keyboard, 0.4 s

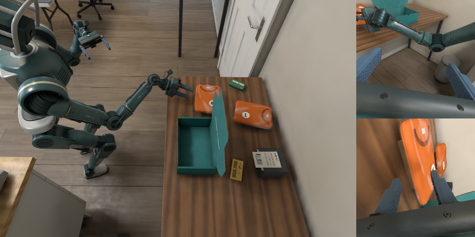R 72 895 763, 91 39 -9, 39 -92 -3, 50. L -423 760 935, 58 23 -78, -81 7 -58, 110. Base. Camera 959, 1 83 55, 100 -1 0

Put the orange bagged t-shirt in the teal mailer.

R> d35 f18 s8
